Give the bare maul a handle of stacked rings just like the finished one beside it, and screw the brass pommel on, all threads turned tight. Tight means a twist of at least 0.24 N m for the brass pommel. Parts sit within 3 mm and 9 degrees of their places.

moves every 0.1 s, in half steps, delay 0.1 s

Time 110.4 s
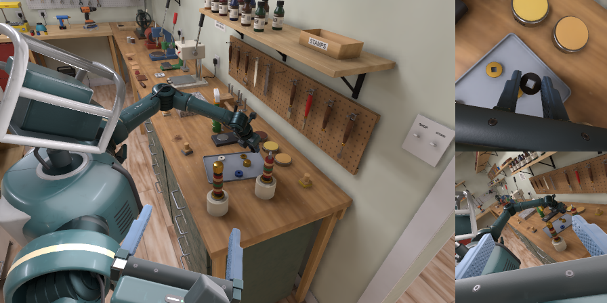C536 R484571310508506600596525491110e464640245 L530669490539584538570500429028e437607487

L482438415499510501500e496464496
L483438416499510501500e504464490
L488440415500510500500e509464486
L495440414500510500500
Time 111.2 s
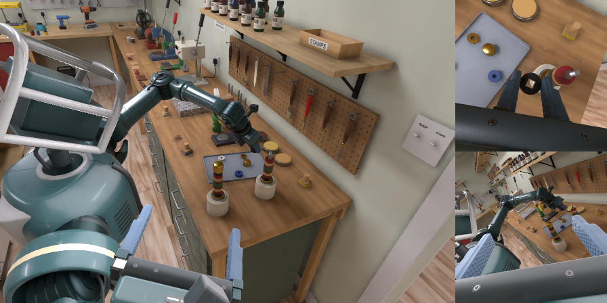C536 R483571310508506600596525491110e464640245 L527642454544584532559500419028e442593480

L533468457500508500500
L520484478
hold
L500500500
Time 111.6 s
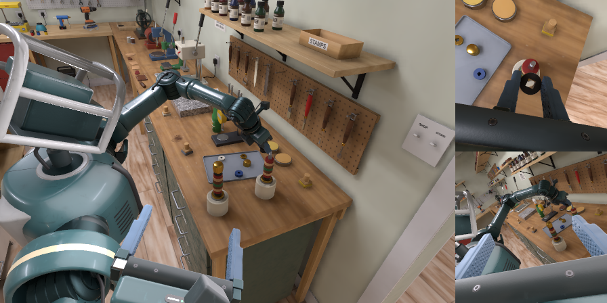C536 R484571310508506600596525491110e464640245 L533635444545584530555500416028e448590473

hold
L504500502
L518502513
L532506522500502500500
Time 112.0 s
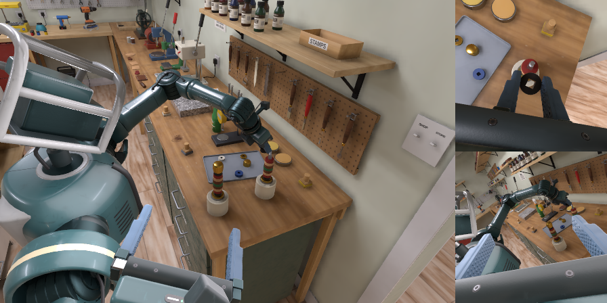C536 R483571310508506600596525491110e464640245 L533635444546584530555500416028e448590473

L536510523
L528514518500502500500
L515520510
L504524504
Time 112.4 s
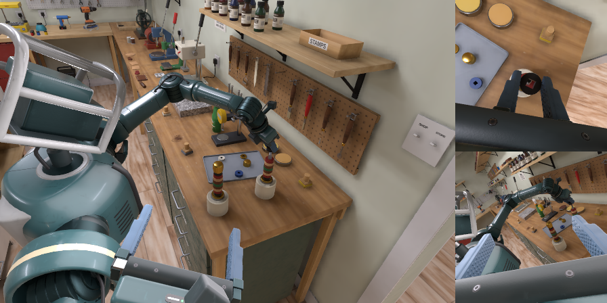C536 R484571310508506600596526491110e464640245 L540637448545584529554500416028e451592472

L500526500
L500528500e501504501
L500526500
L499524499
